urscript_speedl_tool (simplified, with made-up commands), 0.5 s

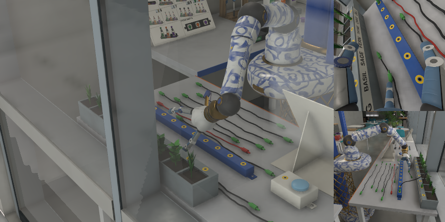R 27 938 1635, -51 64 58, 66 72 -21, 142, tips 0 -82 146, 71 41 147, -71 41 147. Base. Camera 1013, -2 47 88, 100 5 0

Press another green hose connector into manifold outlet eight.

speedl(in_tool([0.007, -0.072, 0.028, -0.06, 0.01, -0.03]), a=5)
rq_move(33)
set_thumb([0.000, 0.027, 0.000])
set_index([-0.023, -0.013, -0.001])
set_middle([0.022, -0.014, -0.001])
set_base([0.000, 0.000, 0.000])
